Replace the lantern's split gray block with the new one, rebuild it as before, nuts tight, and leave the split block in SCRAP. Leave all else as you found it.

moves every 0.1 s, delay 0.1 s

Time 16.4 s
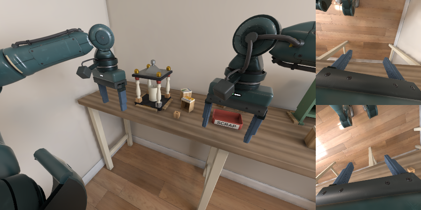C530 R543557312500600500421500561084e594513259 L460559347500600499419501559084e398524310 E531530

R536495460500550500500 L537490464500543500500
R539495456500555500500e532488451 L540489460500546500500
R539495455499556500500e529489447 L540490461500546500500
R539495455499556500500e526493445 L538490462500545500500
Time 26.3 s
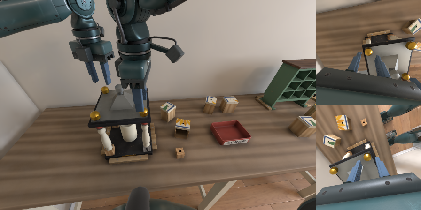C539 R488555318501600501493501400039e551478284 L450555347500600500597500475040e406513288 E493539

hold
hold
R500509500500500500497 L500509500500500500497
R500517500 L500518500
R501521501 L500523501
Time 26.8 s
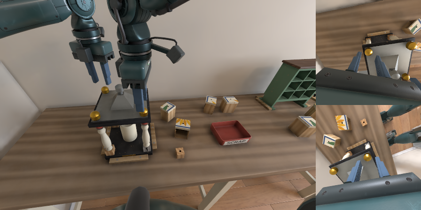C539 R488556318500600500493500400037e551478284 L450556347500600500597500475037e406513288 E493539

R501519501 L500520501
R501512501 L500513500
hold
hold
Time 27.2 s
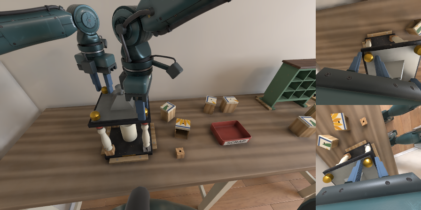C539 R488564318501600500493500400036e550480286 L450565347500600500597500475037e405517288 E493539

R500500499500500501478 L500500500500500500478
hold
R500500500500500500500
hold
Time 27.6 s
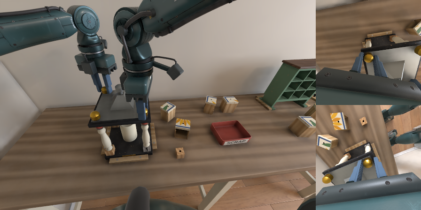C539 R489564318500600500493500400031e550480287 L450565347500600500597500475029e404517288 E493539

hold
hold
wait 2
R500499500500475500500 L499500500500476500500e502494499
R500499500500451500500 L499499500500452500500
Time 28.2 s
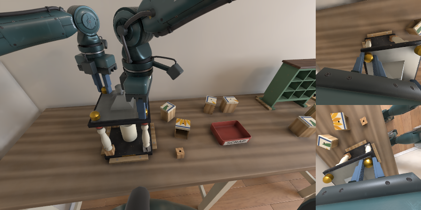C539 R488564318500600500497500400024e550480287 L450565347500600500598500478025e404517288 E493539

R500499500499441500500 L499500500500441500500e502492498
R500499500499441500500 L499500500500441500500
R500499500499441501500 L499500500500441500500e503491498
R500499500499441501500 L499500500500441500500
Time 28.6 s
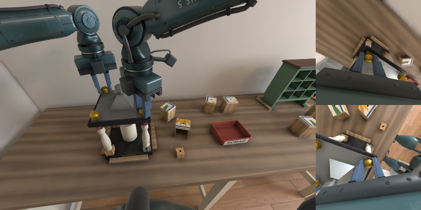C539 R488564318500600501574500433024e555486294 L450564347500600500581500558025e405514288 E493539

R500499500500441500500 L499500500500441500500
R500499500500441500500 L499499500500441500500e503492498
R500499499499441501500 L499500500500441500500
R500499499499441501500e506515510 L499500500501441500500e503490497
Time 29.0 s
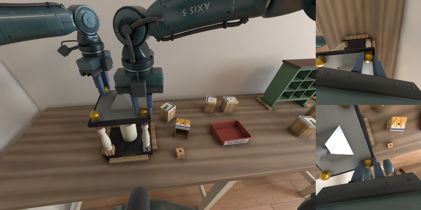C539 R488564318500600500599499514024e560493301 L450564347500600499509500600025e406511287 E493539

R500499499500441500500 L499500500501441500500
R500499499500441500500 L499500500500441500500e504490497
R500499499499440501500 L499500500500440500500
R500499499499440500500 L499500500500441500500e505489497
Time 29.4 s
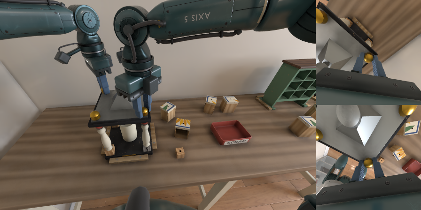C539 R488564318500600501562499579024e562500305 L450564347500600500438501579025e408507286 E493539

R500499499499441500500 L499500500500441500500
R500499500499441500500 L499500500500440500500
R500499500499441500500e502513506 L499500500500441500500e507489496
R500499500499441500500 L499500500500441500500e505492497
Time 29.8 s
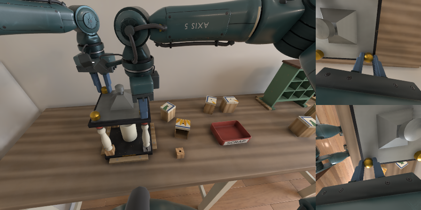C539 R488564318500600501468499595024e563507309 L450565347500600500400500493025e410504285 E493539

R500499499499441500500 L500500500500441500500
R500499499499440500500 L500500500500441500500e500500500
R500499499499440500500 L500500500500441500500
R500499500499441500500 L500500500500442500500e499501500
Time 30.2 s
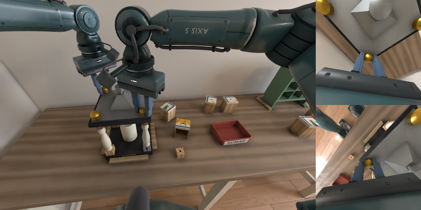C539 R489564318500600501406500535024e564513312 L450564347500600500441500419025e411501284 E493539

R500499500499441500500 L500500500500442500500
R500499500499441500500e499508503 L500500500500441500500
R500499500500440500500 L500500500500441500500
R500499500500444500500 L500500500500446500500
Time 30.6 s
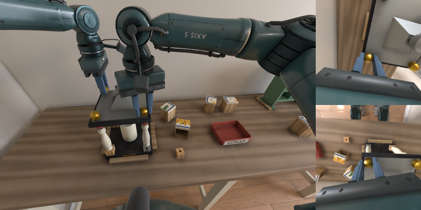C539 R489564318500600500413500451024e563518314 L450565347501600500524499403025e412500283 E493539

R500499500500465500500 L500500500500466500500
R500499500500487500500
L499500500500498501500
hold
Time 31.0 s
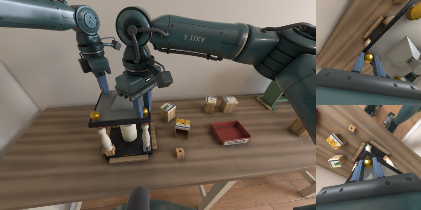C539 R489564318500600500441500419024e563521315 L450565347500600500560499420025e414498283 E493539

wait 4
R500498500
hold
hold
R500498500500525500510 L500500500500525500510
R500498499500550500506e501489496 L500500500500550500506e493509503
R500498499500559500500 L500500500500559500500
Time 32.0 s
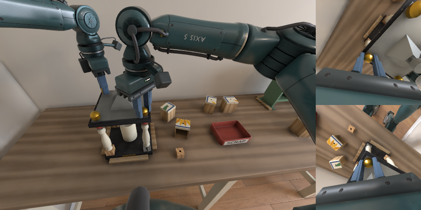C539 R488564318500600500430500428024e563520314 L450564347500600500549499413028e413499283 E493539

R500500500500560500500 L500500500500560501500
R500501500500561500500e500488495 L500500501500561501500e494510503
R500500500500561500500 L500500500500561500500
R500500499500560500500 L501499499500560500500e495508502
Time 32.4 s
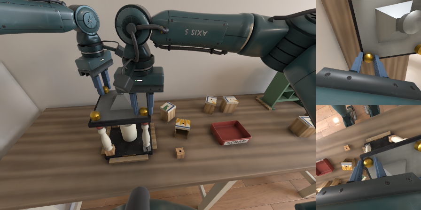C539 R488563318500600500400500498030e563515313 L450564347500600500474500403031e410504285 E493539

R500500500500560500500 L500500500500560500500
R500500500500561500500e500485494 L500500500499561500500e497509503
R500500500500561500500 L500501500499561500500
R500500500500560500500 L500500500500560500500e497508503
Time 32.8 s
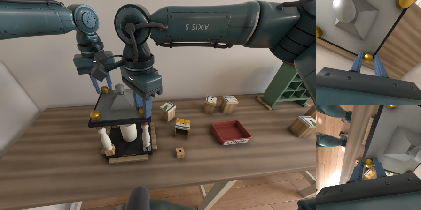C539 R489563318500600500445500584030e564509310 L450564347500600500404500471031e407508286 E493539

R500500500500560500500 L500500500500560500500
R500500500500561500500e498484491 L500500500500561501500e498507502
R500500500500560500500 L500500500500560500500
R500500500500560500500 L501500500500560500500e498507502
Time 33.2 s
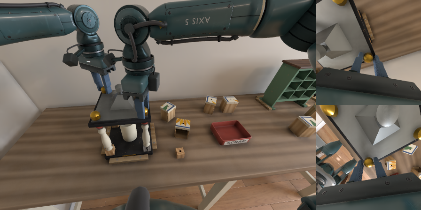C539 R489563318500600500531500595030e563503307 L450564347500600500417500556031e406511287 E493539

R500500500500560500500 L500500500500560500500
R500500499500561499500e494482488 L500500500500561500500e499506502
R500500499500560499500 L500500500500561500500
R500499500500561500500 L500500500500561500500
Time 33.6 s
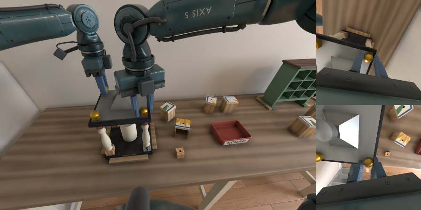C539 R489563318500600500593500536030e561496303 L450564347500600500492500600031e405515288 E493539

R500500500500560500500 L500500500500560500500e499505502
R500500500500560499500 L500500500500560501500
R500500500500560499500e488481482 L500500500501560500500
R500500500500560500500 L500501500500560500500e499505501
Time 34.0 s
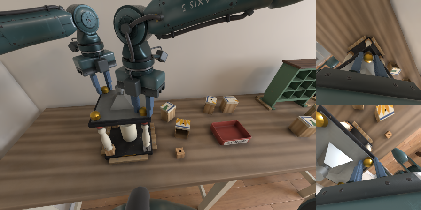C539 R489564318500600500586500449030e558489297 L450564347500600500573500568031e405518289 E493539

R500500500500552500489 L500500500500553500489
R500500500500511500500 L501499500500511500500
R500500499500466500500 L500500500500466500500e501495499
R500500499500444500500 L500500500500444500500
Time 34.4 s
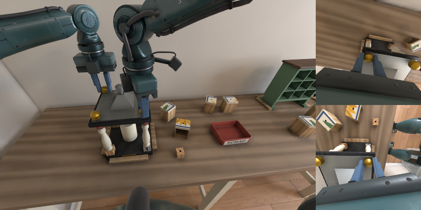C539 R489563318500600500542500409025e554483292 L450564347500600500599500515025e404519289 E493539

R500500499500439500500 L500500500500439500493
R500500500500438500494 L500500500500439500504e501494498
R500500500499439500500 L500500500500440500500
R500500500499440500500 L500500500500440500500e502492498
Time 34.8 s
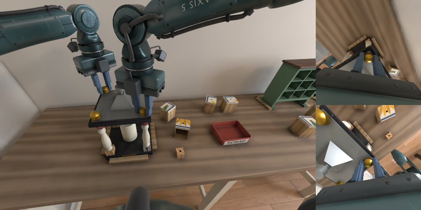C539 R489563318500600501596500473025e559491299 L450564347500600500553500585025e405517288 E493539

R500500500499440501500 L500500500500440500500
R499500500500440501500e506516510 L499500500500439500500e502492498
R499500500500440501500 L499500500500439500500
R499500500500440501500 L499500500500440500500
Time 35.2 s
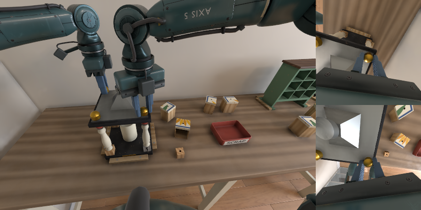C539 R489563318501600500581499558025e562498304 L450564347500600500467500594025e405514288 E493539

R499500500499439501500 L500500500501440500500e502491497
R499500500499439501500 L500500500501439500500
R499500500499440501500e502513507 L499500500500439500500e503490497
R499500500499440500500 L499500500500440500500
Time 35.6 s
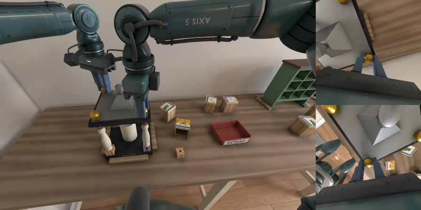C539 R489563318501600501505499600025e563505308 L450564347500600500406500533025e406511287 E493539

R499499499499440500500 L499500500500440500500e504491497
R499499499499439500500 L499500500500439500500
R499500500499439500500 L499500500500439500500e505490497
R500500500499439500500 L499500500500439500500
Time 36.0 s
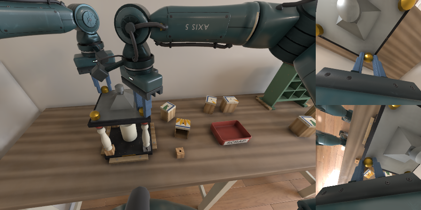C539 R489563318500600501433500575025e563511311 L450564347500600500410500457025e408507285 E493539

R500499500499440500500e500510504 L499500500501440500500e506489497
R500499500499440500500 L499500500501440500500
R500499499500439500500 L499500500500439500500e507489496
R501499499500439500500 L499500500500439500500
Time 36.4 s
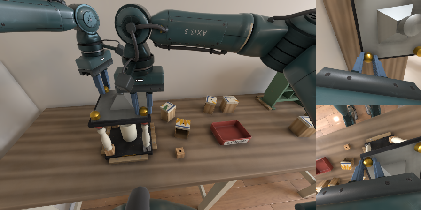C539 R488563318500600500401500483025e563516313 L450564347500600500488500401025e410502284 E493539

R501499499500444500500 L499500500500443500500
R501499500500465500500 L499500500500465501500
R501499500500486500500 L499500500500487501500
hold
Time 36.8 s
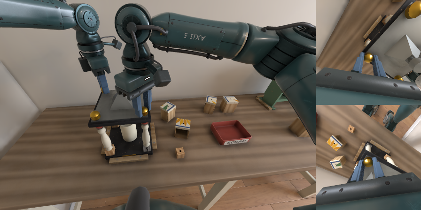C539 R488563318500600500439500421025e563521315 L450564347500600500559499419025e413499283 E493539

hold
R501499500500526500510e501492498 L499500500500525500510e498502500
R501499500500551500506 L499500500500550500506
R500500499500561500500 L499500500500561500500e492510503
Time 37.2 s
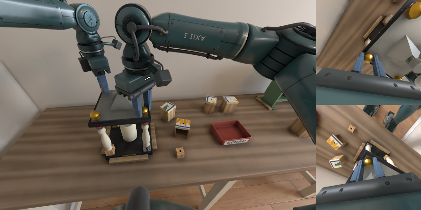C539 R488563318500600500431500428031e563520314 L450564347500600499550499413026e413499283 E493539

R500501499499560500500 L500501501500561500500
R500500500500560500500e501487495 L501500500500561500500e494510503
R500500501500560500500 L501500500500560500500
R499500500500561500500 L500500500500561500500
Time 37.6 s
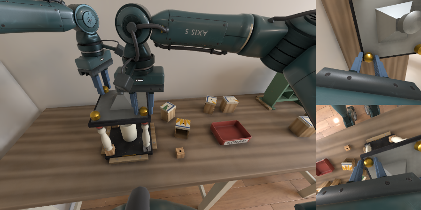C539 R489563318500600500400500509031e564515313 L450564347500600500463500407031e410504284 E493539

R500500500500561500500e500486495 L500500500500561500500e495509503
R500500500500560500500 L500500500500560500500
R500500499500560500500 L501500500500560500500e497507502
R500500499500560500500 L500501500500560501500
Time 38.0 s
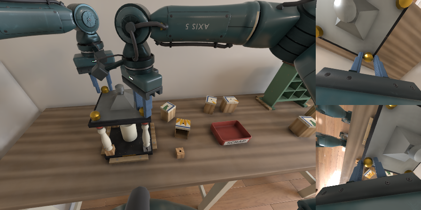C539 R489563318500600500445500583031e564510311 L450564347500600500404500471031e407508286 E493539

R500500500500561500500e498484492 L500500500500561501500
R500500500500561499500 L500500500500561500500
R500500500500560499500 L500500500500560500500e498506502
R500500500500560500500 L499500500500560500500
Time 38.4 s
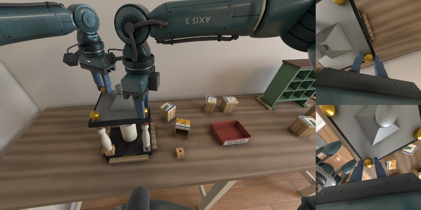C539 R488563318500600500531500595031e563503307 L450564347500600500418500557031e406512287 E493539

R500500500501560500500e497482489 L500499500500560500500
R500500500500561500500 L500500500500561500500
R500500500500561500500 L500500500500561501500e500505502
R500500500500560499500 L501501500500560501500
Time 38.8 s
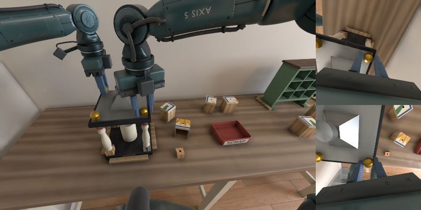C539 R489563318500600500594500535031e561496303 L450564347500600500493500600031e405516288 E493539

R500500499500560499500e491481485 L501500500500560500500e500505501
R500500499500560500500 L499500500500560500500
R500499500500560500500 L499500500500561500500
R500500500500560499500 L500500500500561500500e499505501
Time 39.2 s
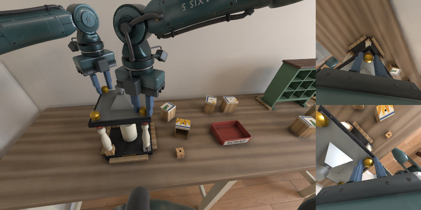C539 R489563318500600500586500449031e558489297 L450564347500600500573500569031e405518289 E493539

R500500500500553499489 L500500500500553500489
R500500500500511500500 L500500500500511500500
R500499500500466500500 L500500500500466500500e501496500
R501499500500443500500 L500500500500443500500
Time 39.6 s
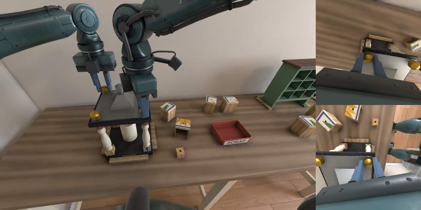C539 R489563318500600500542500409025e555484292 L450564347500600500599500514025e404520289 E493539

R500499500500439501500 L500500500500439500500e501492498
R500499500500439501494 L500500500500439500494
R500499500500440500500e507516513 L500500500500439500500
R500499500500440500500 L500500500500439500500
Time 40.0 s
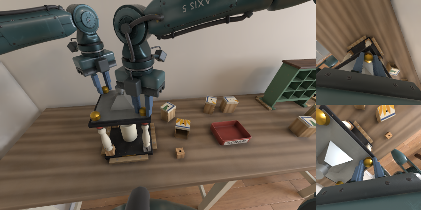C539 R489563318500600500593500462025e560492300 L450564347500600500563500578025e404517288 E493539

R500499501499439501500 L500500501500439500500e503492498
R500499501499439501500 L500500501500440500500
R499499500500440501500e504515509 L500500501500440500500e503491498
R499500500500440501500 L500500500500439500500
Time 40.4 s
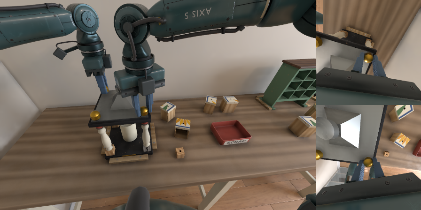C539 R489563318500600500581500559025e562499305 L450564347500600500467500594025e405514288 E493539

R499500500500439501500 L500500500500439500500e502491497
R500499500499439500500 L500500500500440500500
R500499500499440500500 L500500500500439500500
R500499500499440500500e501513506 L500500501500439500500e504491497
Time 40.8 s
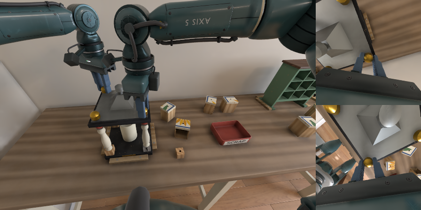C539 R489563318500600501505499600025e563506309 L450564347500600500406500533025e406511287 E493539

R500499500499439501500 L500500501501439500500
R500499500499439501500 L499500500501439500500e504490497
R500499500499439500500 L499500501500440500500
R500499499500440500500e499510504 L499500500500440500500e505490497
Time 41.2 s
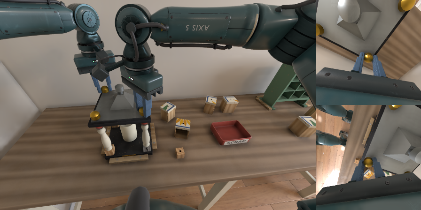C539 R489563318500600500425500566025e564512311 L450564347500600500415500447025e408507285 E493539

R500499499500440500500 L499500500501439500500
R500499499500439500500 L499500500501439500500e506489496
R500499499500439500500 L499500500500439500500
R501499499500439500500 L499500500500439500500e508488496
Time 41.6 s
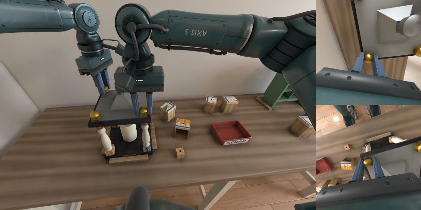C539 R488563318500600500401500483025e563517313 L450564347500600500488500401025e410503284 E493539

R501499499500443500500 L499500500500443500500
R501499499500465500500 L498500500500465501500
R501499499500487500500 L498500500500487501500
hold
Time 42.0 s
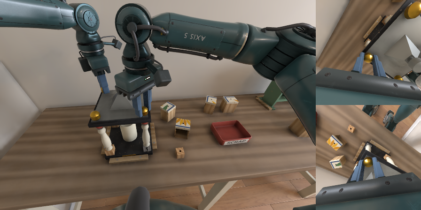C539 R488563318500600500439500421025e563521315 L450564347501600500559499419025e413499283 E493539

hold
R500500500500500500500
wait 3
R501500499499526499510 L499500500500525501510
R501499499499551499506 L500500500500550501506e493509503
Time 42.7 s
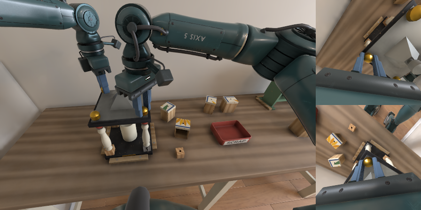C539 R488563318500600501441500419025e563521315 L450564347501600500561499421025e413499283 E493539

R501499499500560500500 L500500500500561500500
R500499500501560500500 L500500500500561500500e494510503
R500501500500560500500 L500501500500560500500
R499500500500561500500e501487495 L500500500500560500500
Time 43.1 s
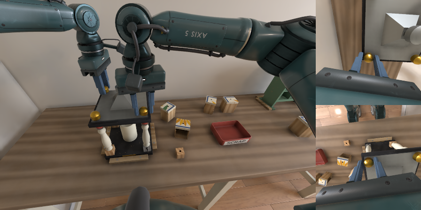C539 R489563318500600500401500486031e563518314 L450564347500600500485500401031e410503284 E493539

R500500500500561500500 L500500500500560500500e495509503
R500500500500560500500 L500500500500561501500
R500500500500560500500 L500500500500561501500e497508503
R500500500500560500500 L500500500500560500500
